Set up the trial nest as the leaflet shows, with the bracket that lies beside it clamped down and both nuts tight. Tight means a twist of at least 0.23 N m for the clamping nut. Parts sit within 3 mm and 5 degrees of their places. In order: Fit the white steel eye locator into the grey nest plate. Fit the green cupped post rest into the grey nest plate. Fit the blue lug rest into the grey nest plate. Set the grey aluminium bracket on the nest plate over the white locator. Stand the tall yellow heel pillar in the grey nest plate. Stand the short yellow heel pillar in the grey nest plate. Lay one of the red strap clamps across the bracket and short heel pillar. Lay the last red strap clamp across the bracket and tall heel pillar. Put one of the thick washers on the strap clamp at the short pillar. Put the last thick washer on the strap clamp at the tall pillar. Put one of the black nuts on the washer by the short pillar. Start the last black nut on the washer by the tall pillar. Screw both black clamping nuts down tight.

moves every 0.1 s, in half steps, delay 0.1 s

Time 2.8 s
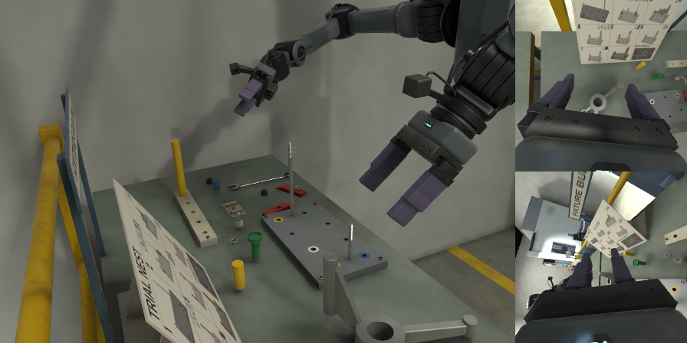C524 R489568495460527412463583542036e570534613 L541573380434574491487500599094e651513348

R491518449546488527500
R492514470546486529500 L500500500
R495512490546484529500
R496510501546484529500
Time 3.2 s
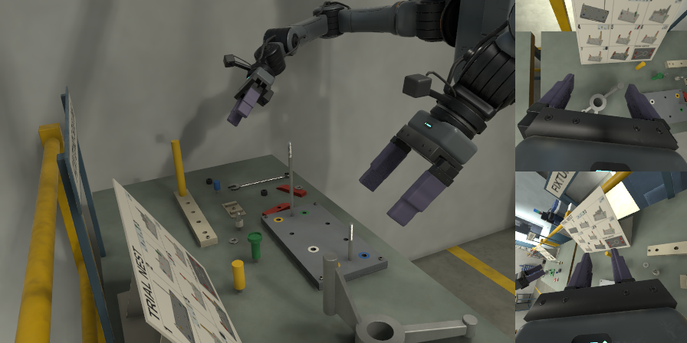C524 R487572485461547421443555561036e558532603 L541573380434574491487500599094e651513348

R498508514546484529500
R499506525546482529500
R499516531544482526500
R498532533541482523500e494484492
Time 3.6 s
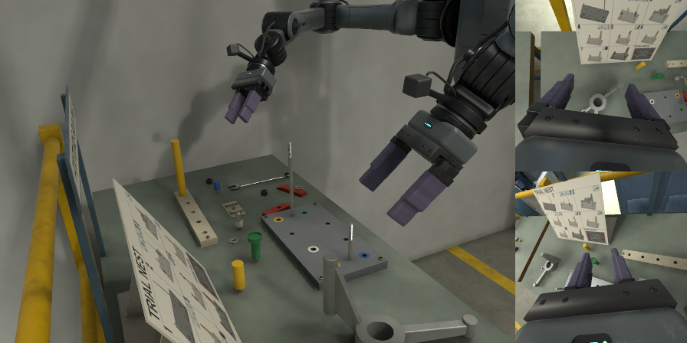C524 R486574489458563435426517565036e554528599 L541573380434574491487500599094e651513348

R500562521525488514500e495498494
R500592508509496505500
R502608501
R500610500
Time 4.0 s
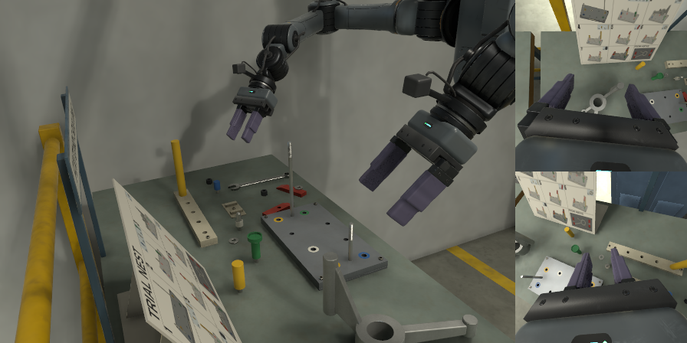C524 R486590493456569442420500561036e553528598 L541573380434574491487500599094e651513348

R500608500
R500608500
R501598498
R499584497e489530480
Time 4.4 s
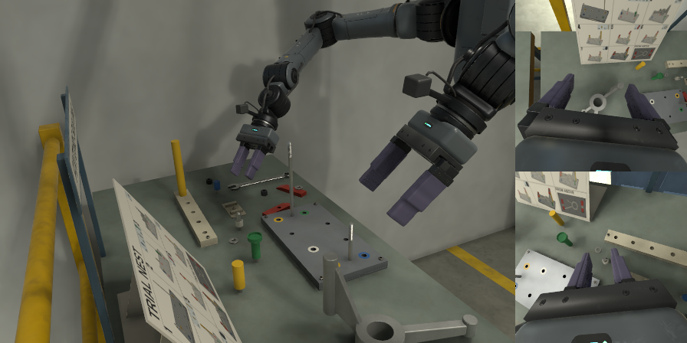C524 R486614493456569442420501561036e551537595 L541573380434574491487500599094e651513348

R497564497e489522480
R494540494e491516482
R495520494
hold
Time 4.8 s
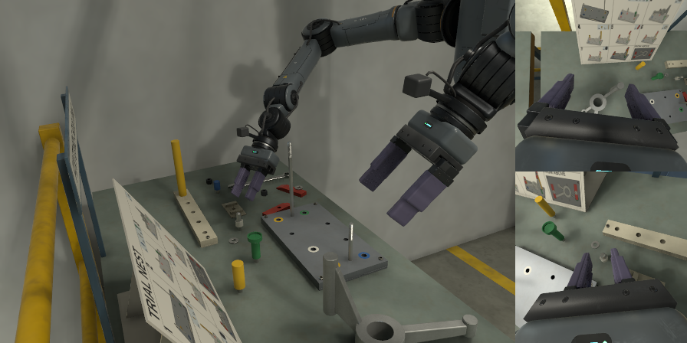C524 R485626492456569442421501561036e549543590 L541573380434574491487500599094e651513348

R500500500
hold
R499502497
R496514492
R490530486
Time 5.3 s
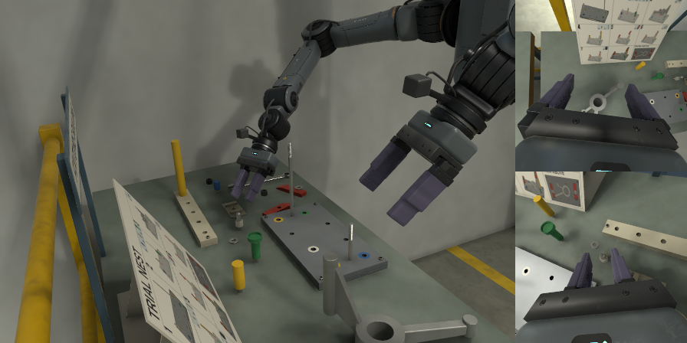C524 R485627491456569442421500561036e549543590 L541573380434574491487500599094e651513348

R488536484
R488534484
R489530488
R491528489
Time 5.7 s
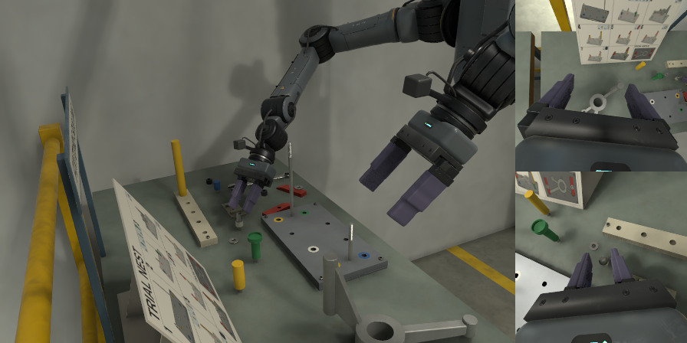C524 R482634488456569442421501561036e546547585 L541573380434574491487500599094e651513348

R494516492
hold
hold
R501500503500500500464
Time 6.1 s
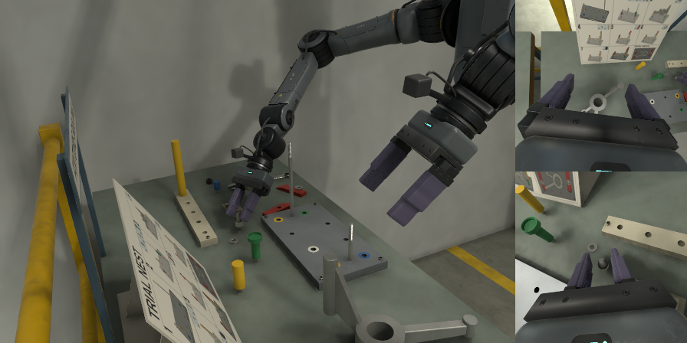C524 R481638486456569442421501561036e545549582 L541573380434574491487500599094e651513348

hold
hold
hold
hold
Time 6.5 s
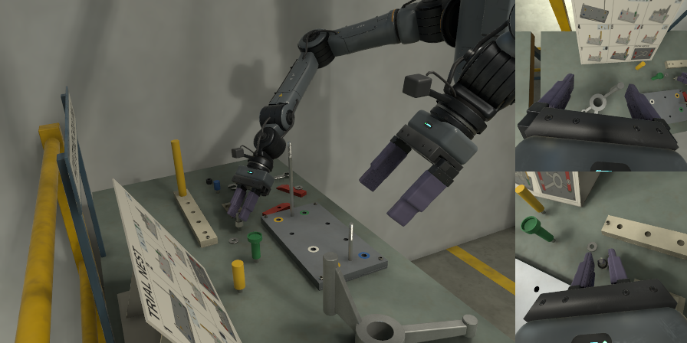C524 R481638487456569442421501561020e546549582 L541573380434574491487500599094e651513348

hold
hold
hold
R501478498
R503454497
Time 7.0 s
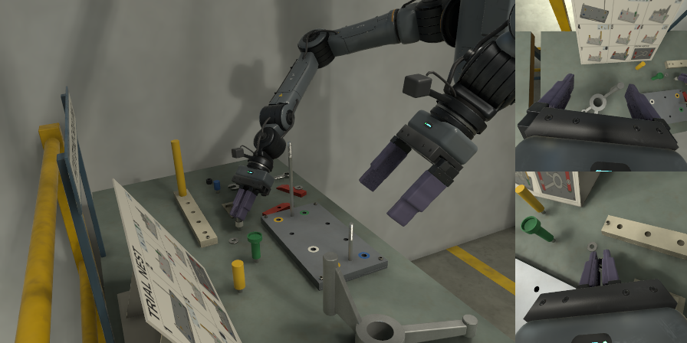C524 R482637487456569442421501561011e546549582 L541573380434574491487500599094e651513348

R508430494
R517412486
R524404482
R528402477500500500500e502458513
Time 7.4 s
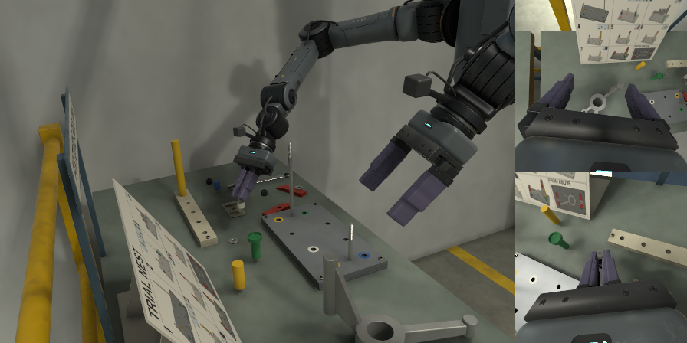C524 R484620485456569442421500561011e546543586 L541573380434574491487500599094e651513348

R530404478e500458506
R531406474e499460504
R546424466e496468492
R562444454
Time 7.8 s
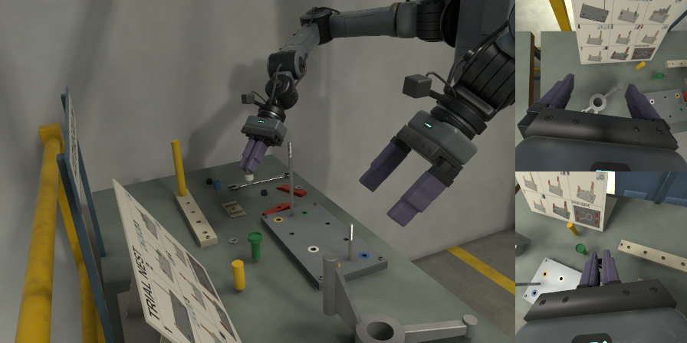C524 R493598478456569442421500561011e547532588 L541573380433574491487500599094e651513348

R574472443
R580494439
R579514441
R574534445
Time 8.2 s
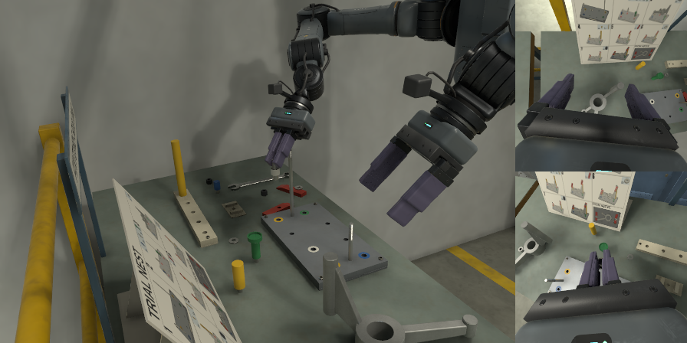C524 R508595467456568442421500561011e544532583 L541573380434574491487500599094e651513348

R559562458e483530453
R543584469e488540463
R535590475
R532590477
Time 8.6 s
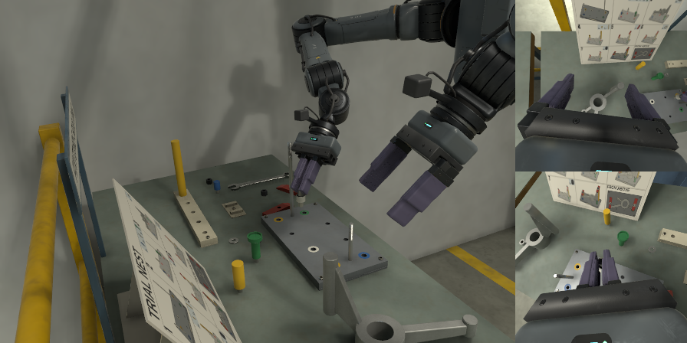C524 R520610458456569442421500561011e540538573 L541573380434574491487500599094e651513348

R527582481
R518570489
R508552494
R503536499
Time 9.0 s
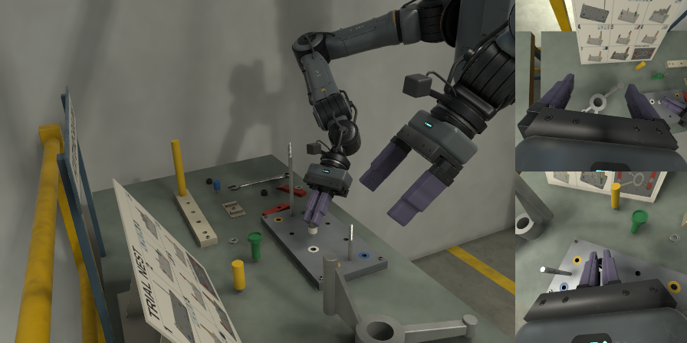C524 R526627455456569442421500561011e540549567 L541573380434574491487500599094e651513348

R502518501
hold
hold
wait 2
R497504495503500499500
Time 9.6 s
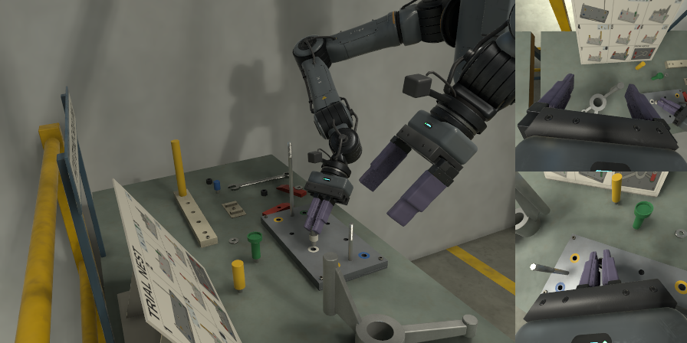C524 R526630455456569442421500561011e540552566 L541573380434574491487500599094e651513348

R495510490505500497500
R497510491504500499500
R499508497
R502508501
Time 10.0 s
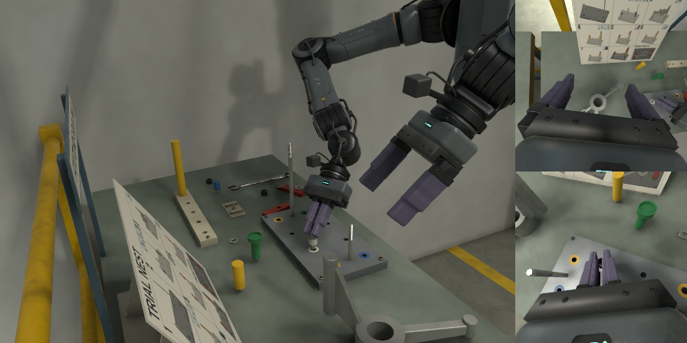C524 R525632453456570444421499561011e540552563 L541573380434574491487500599094e651513348

R500508500
hold
hold
hold
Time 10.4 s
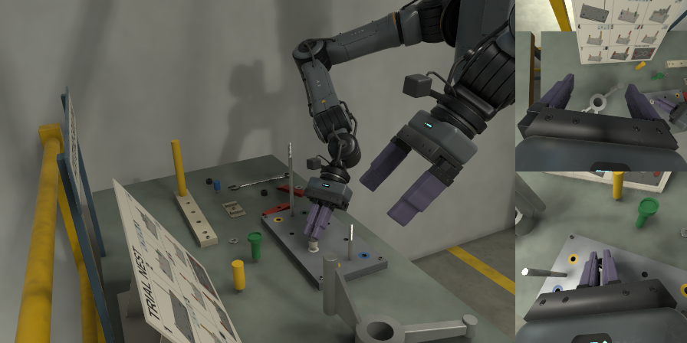C524 R525633453457570444421500561011e540553563 L541573380434574491487500599094e651513348

R500510500
R500520500
R500514500
hold
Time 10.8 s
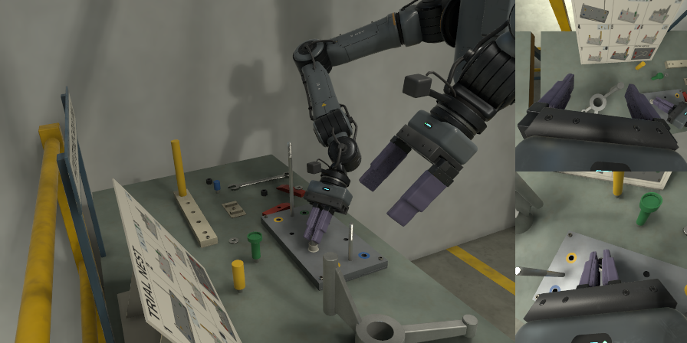C524 R525636453456570444421499561011e540554562 L541573380434574491487500599094e651513348

hold
R500502500500500500513
hold
hold
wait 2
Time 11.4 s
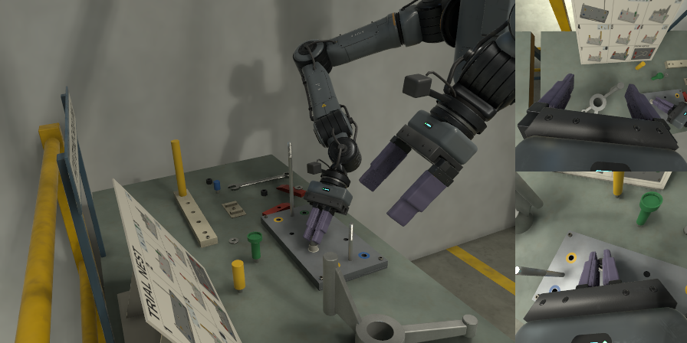C524 R525636453456570444421499561019e540555563 L541573380434574491487500599094e651513348

hold
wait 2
R501478503e496484505
R503456505e495472511
R503436509e495466517
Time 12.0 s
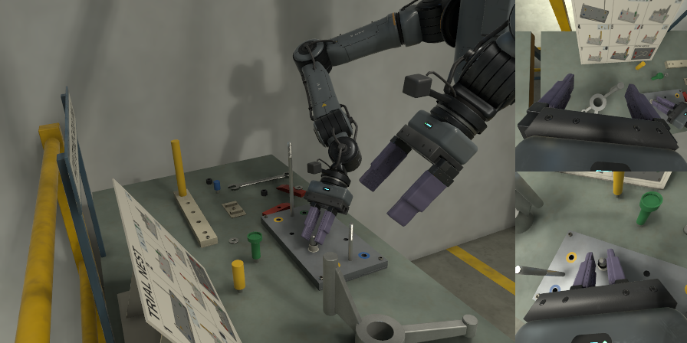C524 R526634453456570444421500561024e540553563 L541573380434574491487500599094e651513348

R501426509500504500534e495466515
R471442506500520500500e494478494
R437466499500536500500e489490467
R415486497500546500500
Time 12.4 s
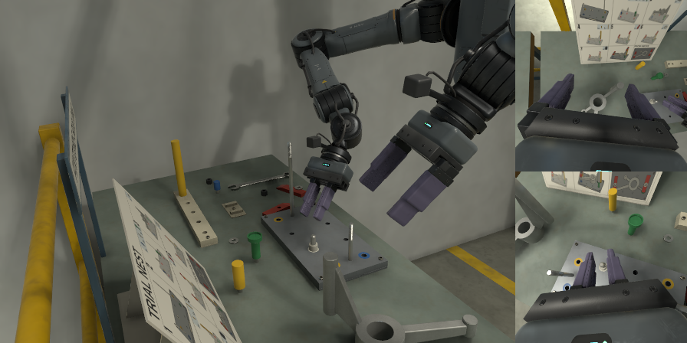C524 R523621455453570447425499566024e539547565 L541573380434574491487500599094e651513348

R406496498500550500500
R412500500500548500500
R427502500500540500500
R453514498500524500500
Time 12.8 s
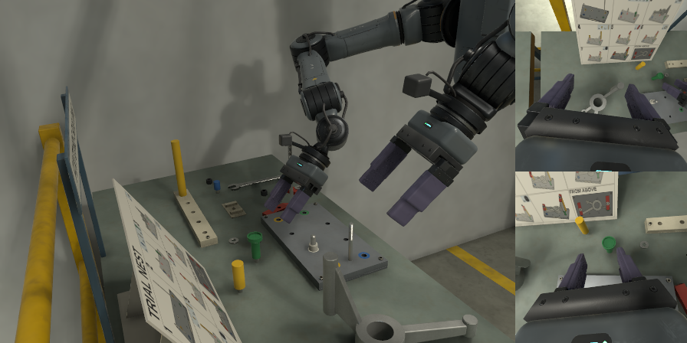C524 R504619454437570466453500588058e537549553 L541573380434574491487500599094e651513348

R476522497
R492516500
hold
hold
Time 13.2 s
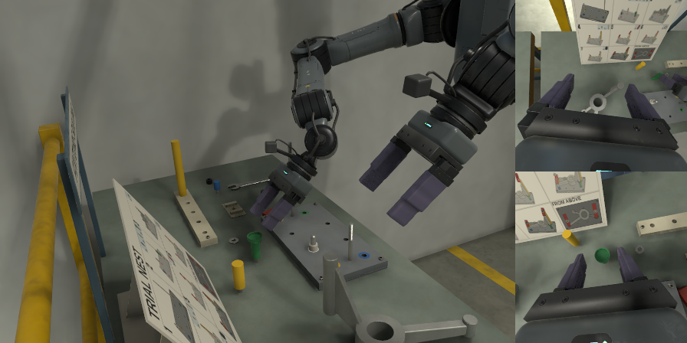C524 R497622454434570473462500593058e537551548 L541573380434574491487500599094e651513348

hold
R491518495
R483534493
R481538492
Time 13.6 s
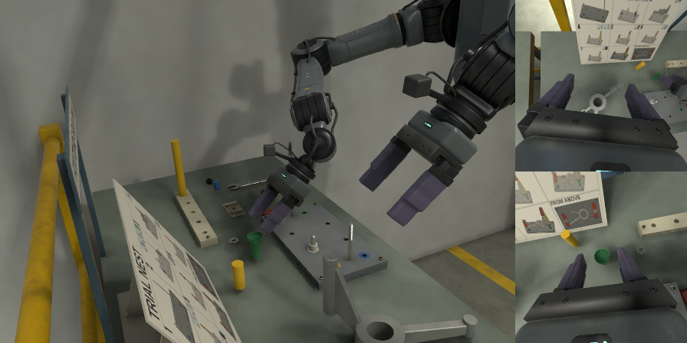C524 R495625453434570473462500593058e537552547 L541573380434574491487500599094e651513348

R483534493
R485530493
R487524494
R493514496
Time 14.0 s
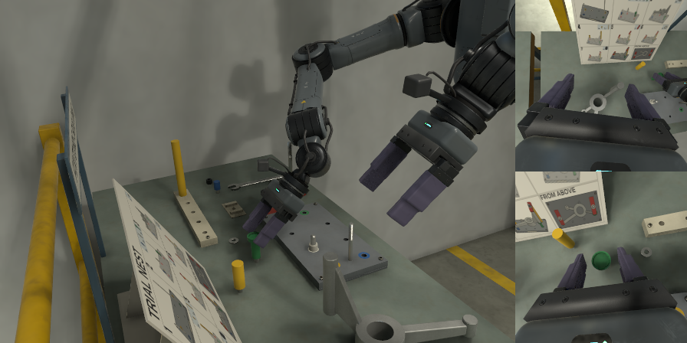C524 R492632452434570473462500593058e538554545 L541573380434574491487500599094e651513348

R498504499
hold
R499500502500500500460
R500500500500500500460
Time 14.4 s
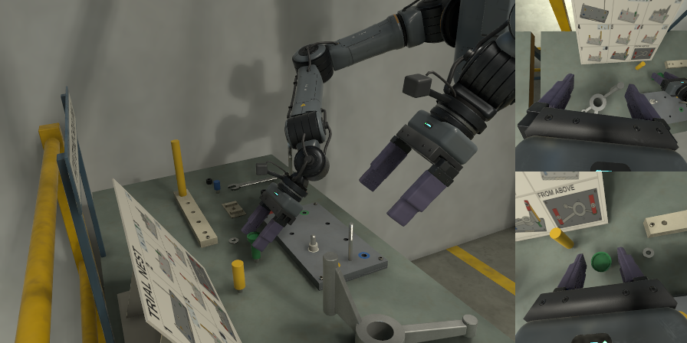C524 R491633452434570473462500592058e538554544 L541573380434574491487500599094e651513348

R500500500500500500460
hold
hold
R500500500500500500460
R500500500500500500490
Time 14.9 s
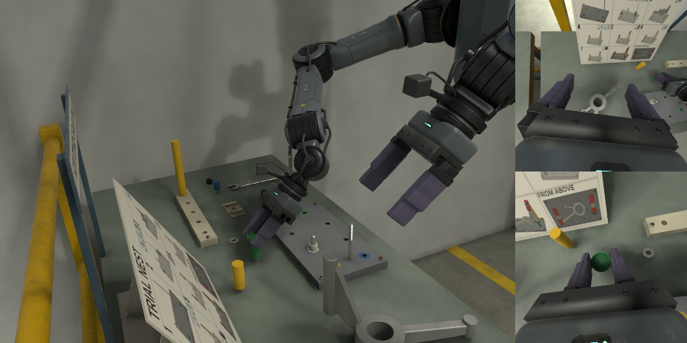C524 R491633452434570473462500592033e538554544 L541573380434574491487500599094e651513348

R500500500500500500490
R500500500500500500490
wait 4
R500478500
R505456497
R529446486500496500500e494478500
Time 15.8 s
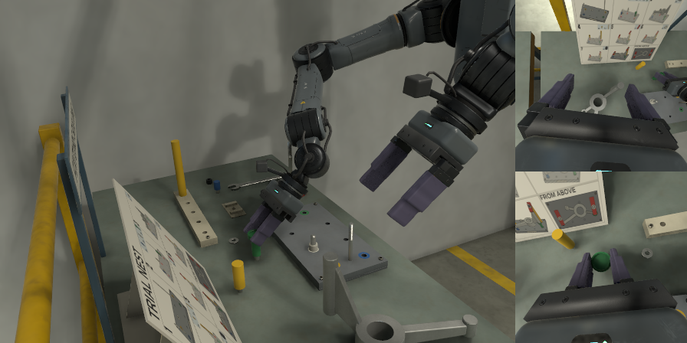C524 R492630452434570473462500592033e538554544 L541573380434574491487500599094e651513348

R558448480500492500500e496484499
R578462505500490500500
R580478538500490500500
R572492566500490500500
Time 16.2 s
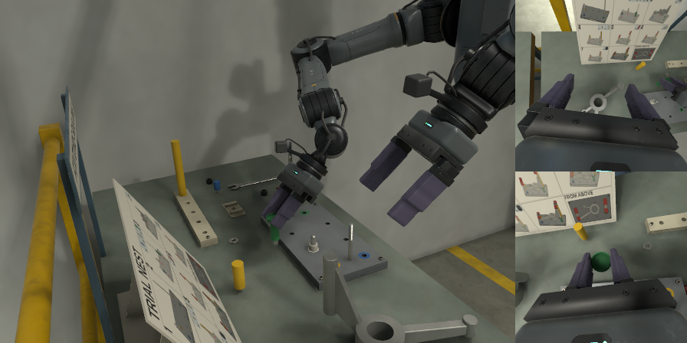C524 R505620452436570469456500590033e537551547 L541573379434574491487500599094e651513348

R564498578500490500500
R562500584501490498500
R561502586501490498500
R561502586500490500500
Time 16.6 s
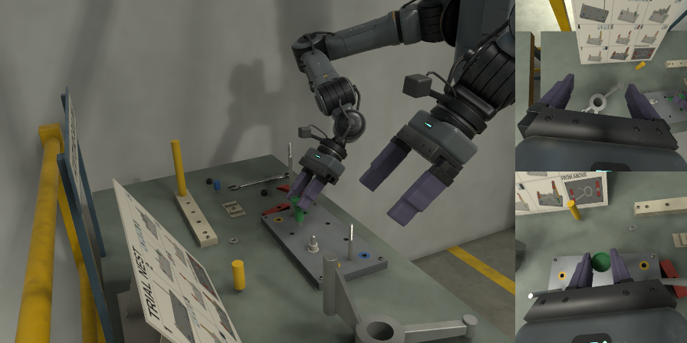C524 R519619469439570464450500586033e539550565 L541573380434574491487500599094e651513348

R557502585500490500500
R537502589500488500500
R512502590500488500500
R484506572500490500500
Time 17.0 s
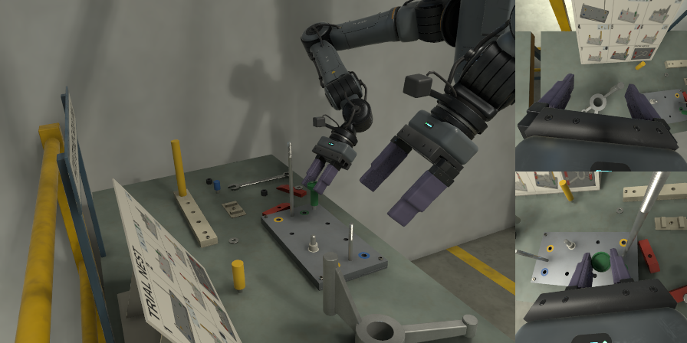C524 R529620488442570459443500582033e548545588 L541573380434574491487500599094e651513348

R468516549
R474524523499496502500e516496517
R491528508
R500518500500500500500
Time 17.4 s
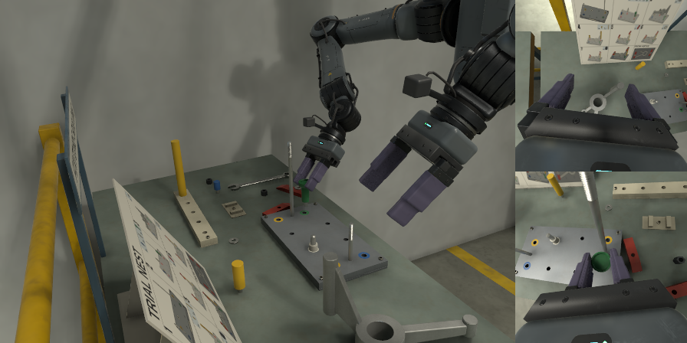C524 R525624497443570456439500579033e557542601 L541573380434574491487500599094e651513348

hold
hold
hold
R497504497
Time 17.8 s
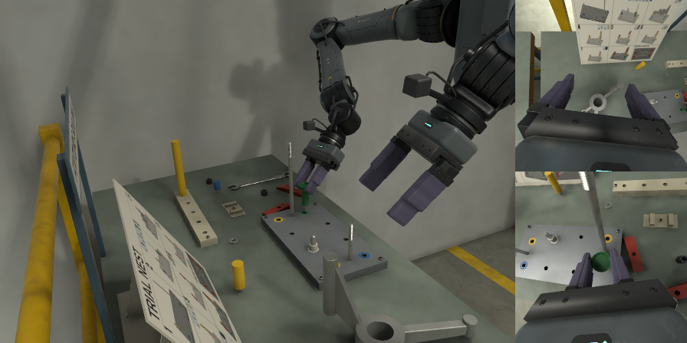C524 R525626497443570457439500579033e557543600 L541573380434574491487500599094e651513348

R494510492
R494510492
R497508497
R500506500
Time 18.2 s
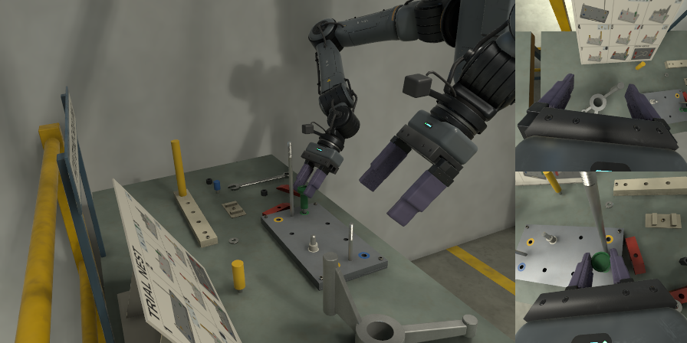C524 R524628496443570457439500579033e556544599 L541573380434574491487500599094e651513348

R499506502
hold
R500500500
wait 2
R500510500
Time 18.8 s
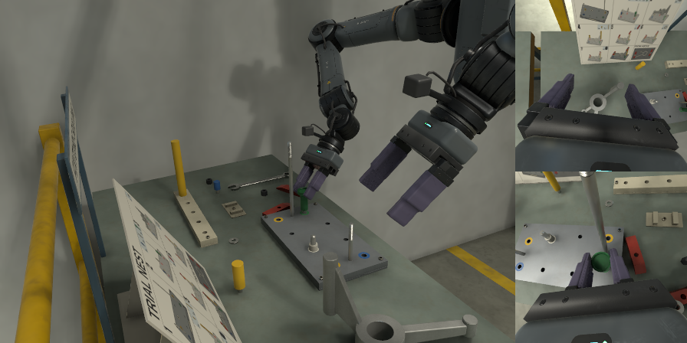C524 R524629496443570457439500579033e556545598 L541573380434574491487500599094e651513348

R500518500
R500514500
hold
hold
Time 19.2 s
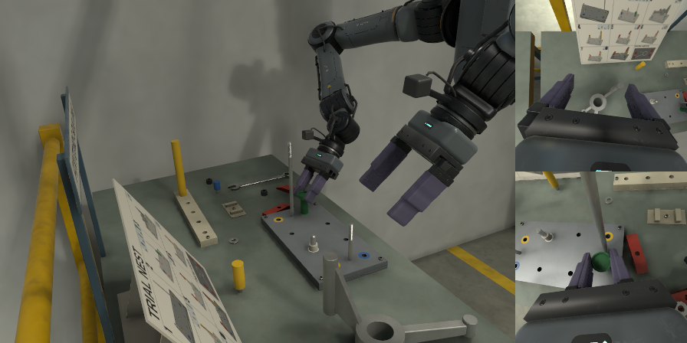C524 R524631496443570457439500579033e555546598 L541573380434574491487500599094e651513348

R500500500500500500512
hold
hold
hold
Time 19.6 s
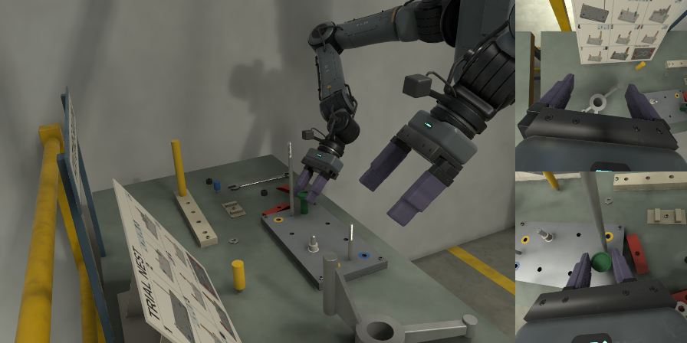C524 R524631496443570457439500579045e555546598 L541573380434574491487500599094e651513348

hold
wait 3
R503480503
R505456506
R505438512500504500500
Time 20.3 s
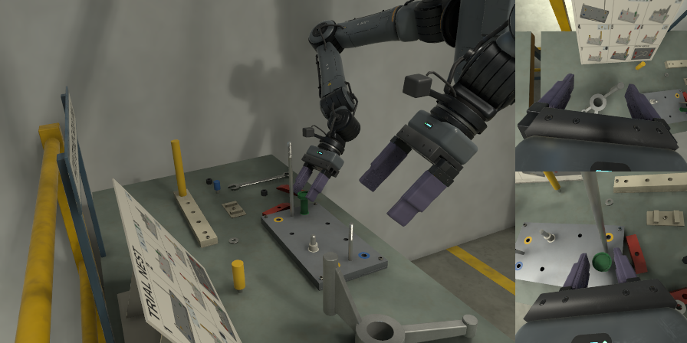C524 R524628496443570456439500579045e556545599 L541573380434574491487500599094e651513348

R502434520500510500500
R493456542500526500500
R483484562500544500500
R479502569500552500500
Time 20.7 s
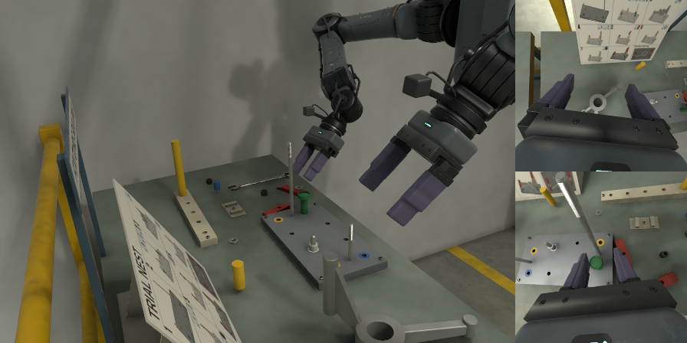C524 R524617504438570465451500587045e559540604 L541573380434574491487500599094e651513348

R474510571500552500500e481500480
R466512575500552500500
R455512578500552500500
R438514577502550501500
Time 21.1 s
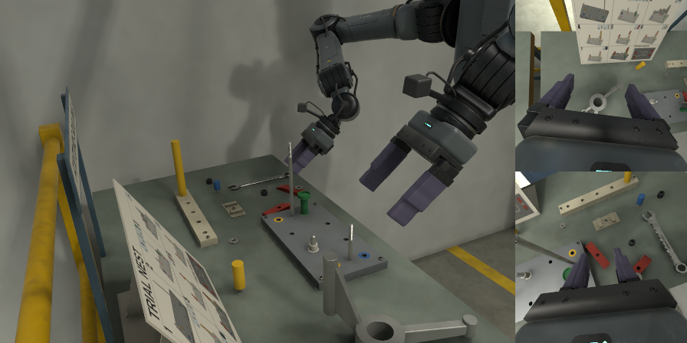C524 R517618520429570491488501599045e557540601 L541573380434574491487500599094e651513348

R426518576502544501500
R421518572502536501500
R422518570502528501500
R417516558500520500500
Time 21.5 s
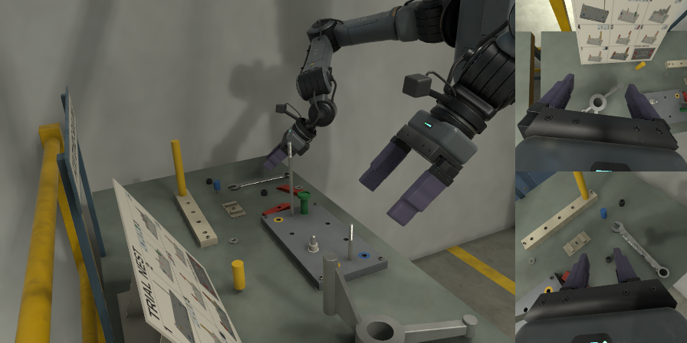C524 R501622535429569513519500598045e554543597 L541573380434574491487500599094e651513348

R414516547500510500500e505486510
R409514528500496500500
R406512513500486500500
R415512505499484502500
